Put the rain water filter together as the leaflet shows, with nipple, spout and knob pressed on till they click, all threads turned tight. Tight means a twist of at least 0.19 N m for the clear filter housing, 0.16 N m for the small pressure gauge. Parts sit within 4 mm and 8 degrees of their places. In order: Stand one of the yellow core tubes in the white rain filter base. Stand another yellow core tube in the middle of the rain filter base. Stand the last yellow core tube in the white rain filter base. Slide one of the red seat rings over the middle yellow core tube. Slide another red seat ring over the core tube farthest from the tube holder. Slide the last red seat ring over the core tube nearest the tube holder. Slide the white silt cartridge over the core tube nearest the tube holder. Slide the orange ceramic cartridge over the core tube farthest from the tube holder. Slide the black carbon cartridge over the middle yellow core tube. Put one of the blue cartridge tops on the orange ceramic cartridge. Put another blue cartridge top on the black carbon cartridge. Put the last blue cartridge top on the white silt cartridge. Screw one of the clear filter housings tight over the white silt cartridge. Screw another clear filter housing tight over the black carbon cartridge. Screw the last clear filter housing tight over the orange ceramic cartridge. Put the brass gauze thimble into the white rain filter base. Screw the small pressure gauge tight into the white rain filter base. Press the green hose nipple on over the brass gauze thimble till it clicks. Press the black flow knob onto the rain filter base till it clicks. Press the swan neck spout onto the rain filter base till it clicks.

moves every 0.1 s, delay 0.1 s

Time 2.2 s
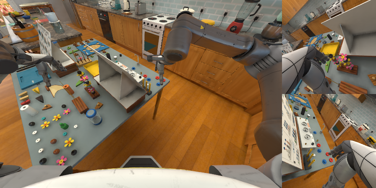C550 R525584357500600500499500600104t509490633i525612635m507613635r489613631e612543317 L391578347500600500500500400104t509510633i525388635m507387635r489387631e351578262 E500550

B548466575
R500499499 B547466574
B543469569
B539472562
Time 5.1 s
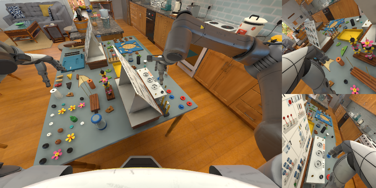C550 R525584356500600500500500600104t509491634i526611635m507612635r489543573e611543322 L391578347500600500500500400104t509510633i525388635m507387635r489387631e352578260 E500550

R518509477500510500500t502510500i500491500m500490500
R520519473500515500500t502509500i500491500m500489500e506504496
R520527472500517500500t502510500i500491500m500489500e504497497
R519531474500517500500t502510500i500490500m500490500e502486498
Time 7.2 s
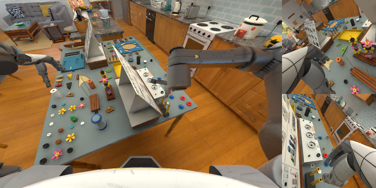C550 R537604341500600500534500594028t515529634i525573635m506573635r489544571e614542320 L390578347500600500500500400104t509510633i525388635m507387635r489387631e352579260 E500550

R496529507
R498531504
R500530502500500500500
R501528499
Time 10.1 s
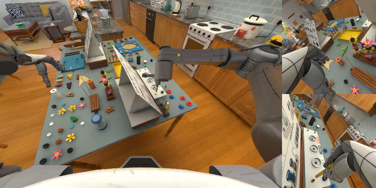C550 R527610369503599510523489597004t517539634i525558635m507561636r489544568e605545326 L391578347500600500500500400104t509510633i525388635m507387635r489387631e352579260 E500550

R484495549509492499500t500507498i499497499m500495498r500500497
R485497549509492499500t500507498r500501497
R484498549508492500500t500507498r500501497
R484500549508493500500t500507498r500501497
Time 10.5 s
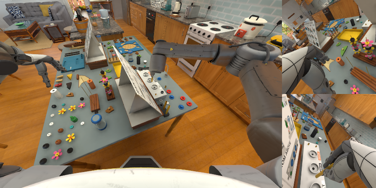C550 R520608391503598522511478597003t517540634i525557635m507560635r489544564e598545329 L391578347500600500500500400104t509510633i525388635m507387635r489387631e352578260 E500550

R485503549508493500500t500507498r500501498
R485506547508494500500t500507498
R490514533506496501500t500507498r500501499e482521505
R495520517504497501500t500507498e487522503
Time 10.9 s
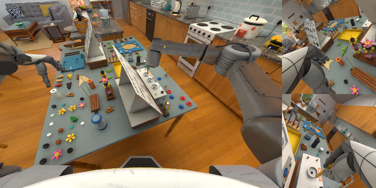C550 R512609413501595531502469595003t517540634i525557635m507560636r489546561e588548333 L391578347500600500500500400104t509510633i525388635m507387635r489387631e352578259 E500550

R499515506t500507498
Rt500507498
Rt500507498
Rt500507498
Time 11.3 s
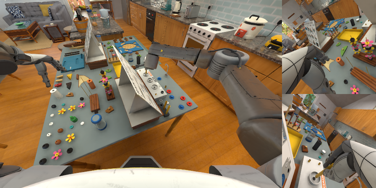C550 R511614418500594534499466594003t517540634i525557635m507560636r489546560e585553333 L391578346500600500500500400104t509510633i525388635m507387635r489387631e352578259 E500550

R501500499t500507498
R501505499502500500500t499507498
R500509499504500500500t499507498i500498499
R500509498t499507498
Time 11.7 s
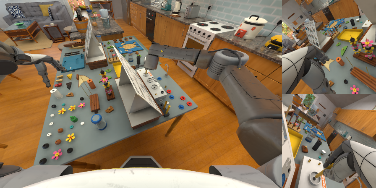C550 R511615418500594535499465594003t517540634i525557635m507560636r489546560e585554333 L391578346500600500500500400104t509510633i525388635m507387635r489387631e352578260 E500550

R501506498t499507498
R501503497t499507498
R501501496t499507498
R501500496t499507498
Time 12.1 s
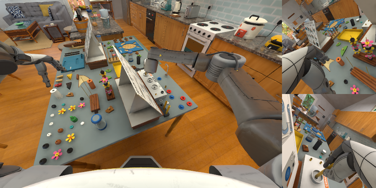C550 R510618418500593538499462593003t517540634i526557635m507560636r489546560e585556333 L391578346500600500500500400104t509510633i525388635m507387635r489387631e352578259 E500550

R501500497t499507498
R501499502494500500500t499507498
R501497509488500500500t499507498
R501496513485500500500t499507498
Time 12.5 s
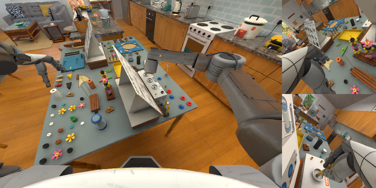C550 R510619417500594535499465594003t517540634i526557635m507560636r489546560e584556333 L391578346500600500500500400104t509510633i525388635m507387635r489387631e352578260 E500550

R501497514484500500500t499507498
R501497514484500500500t499507497
R501497513486500501500t499507497m500495497
R501501507491500501500t499507498
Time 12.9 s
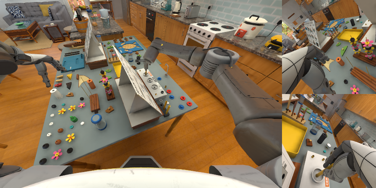C550 R510618423501599512500488599003t517540634i526557635m507560636r489546560e576553335 L391578346500600500500500400104t509510633i525388635m507387635r489387631e352578259 E500550

R501505502t499507498
R501506499t499507498m499495498
R502506498t499507498
Rt499507498
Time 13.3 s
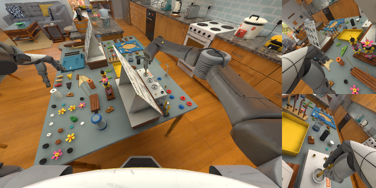C550 R510620425500600503500497600003t517540634i526557635m507560635r489546560e572555336 L391578346500600500500500400104t509510633i525388635m507387635r489387631e352578259 E500550

Rt499507498
Rt499507498
Rt499507498
Rt499505499i500499500m500496499
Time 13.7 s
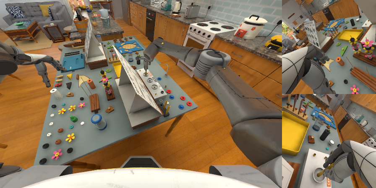C550 R510621425500600504500496600002t517540634i526557635m506560635r489546560e572555336 L391578346500600500500500400104t509510633i525388635m507387635r489387631e352578260 E500550

Rt500502500m500499500
R501499499t500499500i500501500m500501500
hold
Rt500499500i500501500
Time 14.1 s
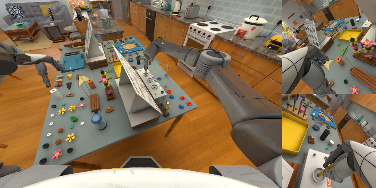C550 R510621425500600504500496600004t517539634i526558635m506561636r489546560e572555336 L391578346500600500500500400104t509510633i525388635m507387635r489387631e352578260 E500550

Rt500499500i500501500m500501500
R501497498t500497500i500504500m500503500
R501487498t499493500i500509500m500509500r500499503
R502474498t498490500i500512500m500510500r500498506
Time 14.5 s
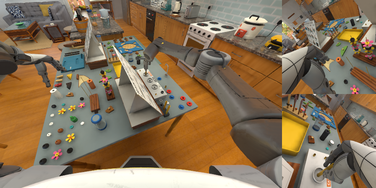C550 R510620424500600504500496600009t516537634i526561635m506564635r489546560e572555336 L391578346500600500500500400104t509510633i525388635m507387635r489387631e352578259 E500550

R509462493500503500500t499493500r500497507
R516456486500506500500r500499506
R523457477500509500500i500502501r500500505
R526461468499511500500r500500503
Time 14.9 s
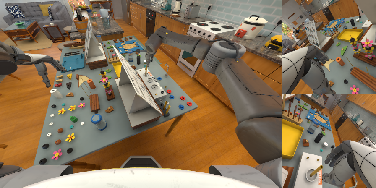C550 R515605421500600504506496600027t515529634i526572635m506572635r489544568e578546335 L391578346500600500500500400104t509510633i525388635m507387635r489387631e352578259 E500550

R525469460498512500500r500500502
R523475454498513500500
R520482450498514500500e525486489
R518488447498514500500e521490490
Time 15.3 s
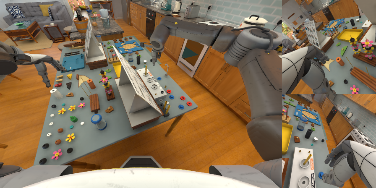C550 R525592404500600504524496597028t515528634i526572636m506573635r489544571e592535331 L391578346500600500500500400104t509510633i525388635m507387635r489387631e352578259 E500550

R517494446498515500500e518493491
R515498445498515499500
R513501444498515499500
R512504444498515500500
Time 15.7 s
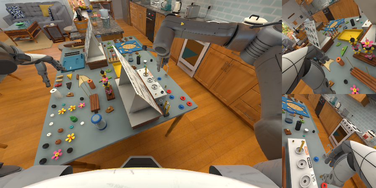C550 R531590381500600503544497590028t515528634i526572636m506573635r489544571e601531327 L391578347500600500500500400104t509510633i525388635m507387635r489387631e351578260 E500550

R511506444498515500500e504494497
R510509444498514500500e499482497
R508510445498513500500e492473498
R508512445498513500500e487471499
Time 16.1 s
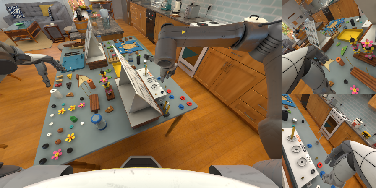C550 R535593358500600502562498579028t515528634i526572636m506573635r489544571e603527324 L391578347500600500500500400104t509510633i525388635m507387635r489387631e351578260 E500550

R507513444498513500500e483473501
R507515447498512500500e482483504
R506518462498508499500e486498507
R505519479498505499500e489505507
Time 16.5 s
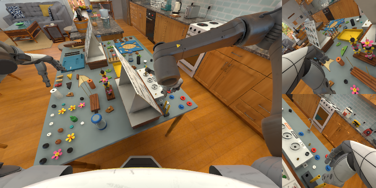C550 R538599336500600502574499567028t515528634i526572636m506573635r489544571e598516325 L391578347500600500500500400104t509510633i525388635m507387635r489387631e352578260 E500550

R503513491e493502504
hold
R501500498
hold
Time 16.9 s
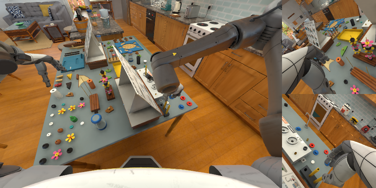C550 R539604332500600500576500565028t515528634i526572636m506573635r489544571e595517326 L391578347500600500500500400104t509510633i525388635m507387635r489387631e352578260 E500550

hold
hold
R501510505
R502522510
R502528510500500501500
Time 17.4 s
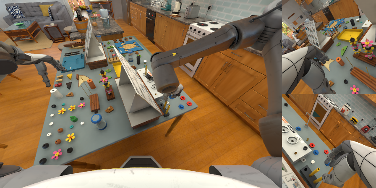C550 R539605333500600500576500565028t515528634i526572636m506573635r489544571e595518327 L391578347500600500500500400104t509510633i525388635m507387635r489387631e352578260 E500550

R502530506
R501530502
R501529499500500500500
R501522499
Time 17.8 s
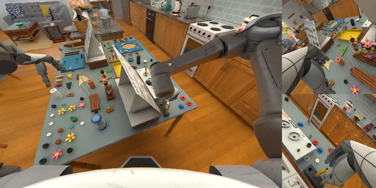C550 R539618337500600500576500565028t515528634i526572636m506573635r489544571e593527329 L391578347500600500500500400104t509510633i525388635m507387635r489387631e352578260 E500550

R501515499
R501507498
hold
hold
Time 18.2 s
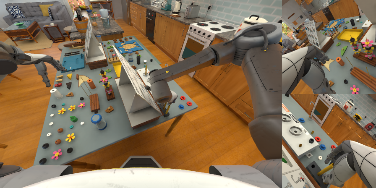C550 R539626336500600499576500564028t515528634i526572636m506573635r489544571e592533331 L391578347500600500500500400104t509510633i525388635m507387635r489387631e352578260 E500550

R501499499
Rt500502500i500497500m500498500
R501500500t501505500i500493500m500495500
hold
R501500499t501504500i500493499m500495500
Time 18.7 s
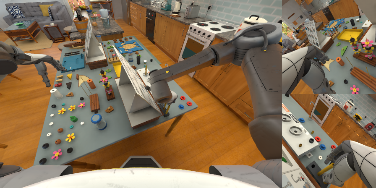C550 R539626337500600500576500564023t515530634i526569636m506570635r489544571e592533331 L391578347500600500500500400104t509510633i525388635m507387635r489387631e352578260 E500550

Rt501504500i500493499m500495500
Ri500494500m500495500
Rt501504500i500495500m500495500
Rt501504500i500495500m500495500
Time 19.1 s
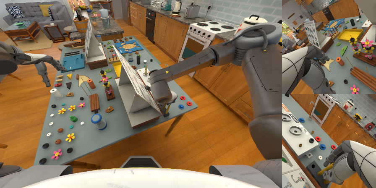C550 R539626337500600500576500564010t516535634i526561635m506564636r489544571e592533331 L391578347500600500500500400104t509510633i525388635m507387635r489387631e352578260 E500550

Rt501504500i500495500m500495500
Rt500499500m500497500
R501498499t500504499i499499499m500498499
R501492499t501509497i498498498m500497497r500500497
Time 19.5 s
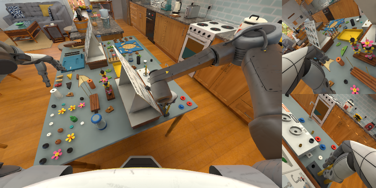C550 R539626337500600500576500564004t516537635i526556636m506560636r489544571e592533331 L391578347500600500500500400104t509510633i525388635m507387635r489387631e352578260 E500550

R500484501t501510497
R497478510501496499500t501509498i499496499m500496498r500500497
R493475522503491498500t500508498r500500497
R489476532504487496500t500507498m500495498r500500497
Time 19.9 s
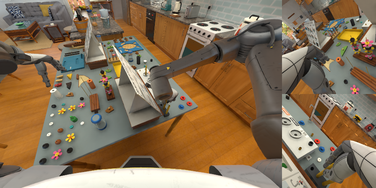C550 R538620339500600500575500566002t517540634i525557635m506560635r489544568e593529330 L391578347500600500500500400104t509510633i525388635m507387635r489387631e352578260 E500550

R487479538505485496500t500507498r500500497
R487483539506483496500t500507498r500501497
R488486537506482496500t500507498r500501497
R489488536507482496500t500507498r500501497e494489499
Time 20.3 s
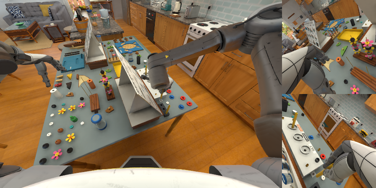C550 R533611354506600507559491580002t517540634i526556636m507560635r489544564e590521329 L391578347500600500500500400104t509510633i525388635m507387635r489387631e352578260 E500550

R489490536507483497500t500507498e496491499
R489493536507483498500t500507498r500501498e499495499
R489495536507482498500t500508498
R489497537508482499500t500508498r500501499
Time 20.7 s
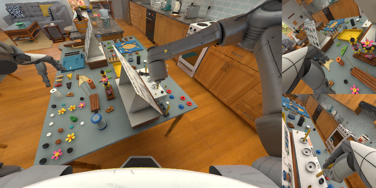C550 R528607371508598517536481591002t517539634i526556636m507560635r489545561e588517329 L391578347500600500500500400104t509510633i525388635m507387635r489387631e352578260 E500550

R488500539508483499500t500508497
R488505542508483500500t500507497
R488509542508483500500t500507497
R492516531506488501500t500507498
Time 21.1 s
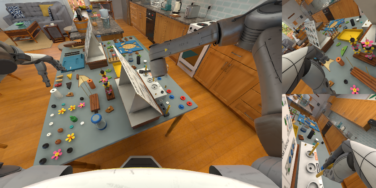C550 R522607389504596529511471595002t517540634i526556636m507560635r489546560e588519329 L391578347500600500500500400104t509510633i525388635m507387635r489387631e352578260 E500550

R496520517503493501500t500508498
R499514506t500508498
Rt500508498
R501500498t499508498
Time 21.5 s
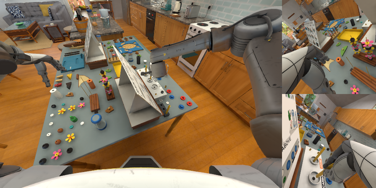C550 R519614398500594534499466594002t517539634i525556636m507560635r489546560e587525331 L391578346500600500500500400104t509510633i525388635m507387635r489387631e352578260 E500550

Rt499508498
Rt499508497
Rt499508497
R501502500500500501500t499508497
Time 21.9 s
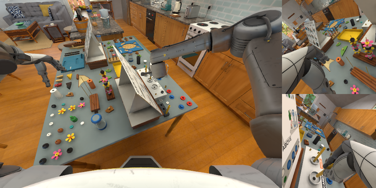C550 R519614398500594534500466594002t517539634i525556636m507560635r489546560e587525331 L391578347500600500500500400104t509510633i525388635m507387635r489387631e352578260 E500550

R500507500500500502500t499507498
R500510500500500502500t499507498
R501508500t499507498
R501505498t499508498
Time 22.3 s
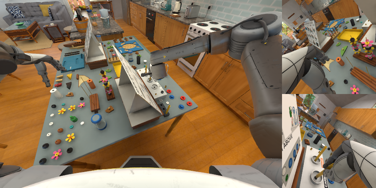C550 R519617399498594534500466594002t517539634i525556636m507560635r489546560e587528332 L391578347500600500500500400104t509510633i525388635m507387635r489387631e352578260 E500550

R501502496t499508498
R501501496t499508498
R501500496t499508498
R501500499497500500500t499508498
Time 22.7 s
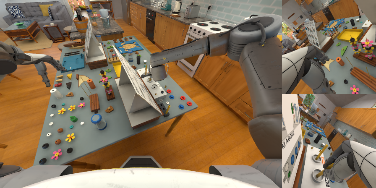C550 R519618398498594534500466594002t517539634i525556636m507560635r489546560e587529332 L391578347500600500500500400104t509510633i525388635m507387635r489387631e352578260 E500550

R501498506491500500500t499508498
R501497511486500500500t499508497
R501497513484500500500t499508497
R501497514484500500500t499508497
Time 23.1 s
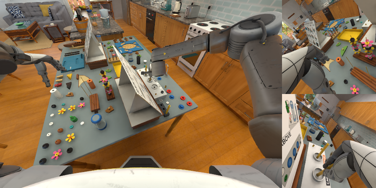C550 R519619400498597522500478597002t517539634i525556636m507560635r489546560e586527332 L391578347500600500500500400104t509510633i525388635m507387635r489387631e352578260 E500550

R501497514484500501500t499508498
R501499511488500501500t499508498
R501503505t499508498
R501505500t499508498e496505502
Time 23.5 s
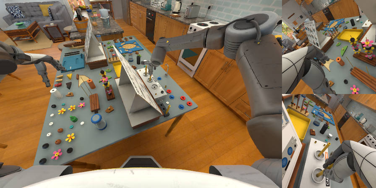C550 R519618405498600501501499600002t517539634i525556636m507560635r489546560e583528333 L391578346500600500500500400104t509510633i525388635m507387635r489387631e352578260 E500550

R501506499t499508498e496505502
R501505499t499508497m500496498e496505502
Rt498508497
Rt498507498
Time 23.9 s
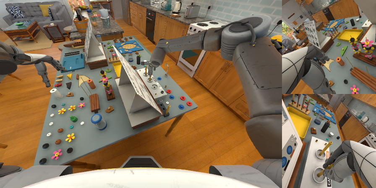C550 R519621406498600500500500600002t517540634i525556636m507560635r489546560e582529333 L391578346500600500500500400104t509510633i525388635m507387635r489387631e352578260 E500550

Rt498507498
Rt498508498
R501500498t499504499i500499500m500498500
Rt500500499i500501500m500500501
Rt500499500m500501500
hold
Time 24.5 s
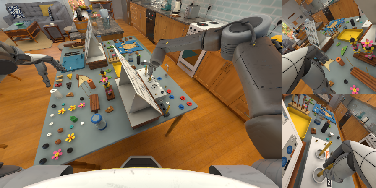C550 R519621406498600500500500600004t517538634i526557636m507560636r489546560e582529333 L391578347500600500500500400104t509510633i525388635m507387635r489387631e352578260 E500550

Rt500499500i500501500m500501499
Rt500499500i500502500m500502500
R501493499t499495500i500506500m500506500r500500501
R501482499t499492500i500512500m500509500r500498505
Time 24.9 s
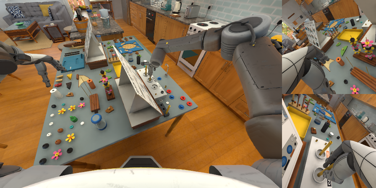C550 R519621405498600500500500600007t516537634i526558636m507562635r489546560e582529333 L391578346500600500500500400104t509510633i525388635m507387635r489387631e352578260 E500550

R506470497500498500500t499491500i500514500m500509500r500499506
R516461494500495500500t499495500r500499506
R525460486499492500500i500504500r500499506
R531463477499489500500t500501500
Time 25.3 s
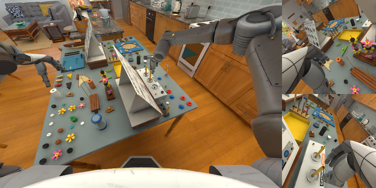C550 R523608404498600500496500600028t515528634i526573636m507572635r489545567e587523330 L391578346500600500500500400104t509510633i525388635m507387635r489387631e352578259 E500550

R532471468500486500500t500501500r500499503
R529477460500485500500
R524484454499484500500
R520489450499484500500e539493469
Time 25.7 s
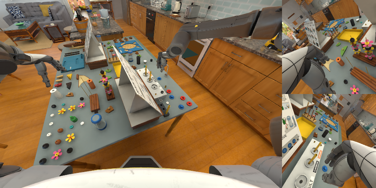C550 R535596390499600500476499597027t515529634i526573636m507573635r489543571e606515319 L391578347500600500500500400104t509510633i525388635m507387635r489387631e351578260 E500550

R518494448499483500500e535495469
R515497446499483500500
R513501445499483500500
R511504445499483499500
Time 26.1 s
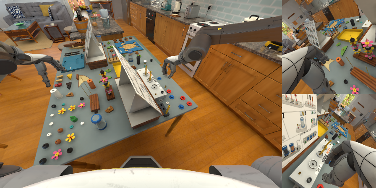C550 R542594368499600500453499588027t515529634i526573636m507573635r489543571e622512305 L390578347500600500500500400104t509510633i525388635m507387635r489387631e351578260 E500550

R509506445499484500500
R508507445499484500500e522504472
R507508445499485500500e519503473
R506510445499486500500e517505474
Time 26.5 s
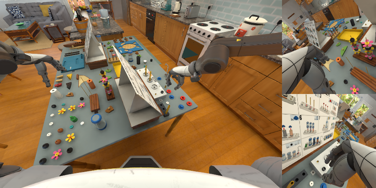C550 R546596345500600501433499575027t515529634i526573636m507573635r489543571e634513292 L390578347500600500500500400104t509510633i525388635m507387635r489387631e351578260 E500550

R503513453499489500500e513506482
R499517468499493500500
R497516483499496500500
R498508493
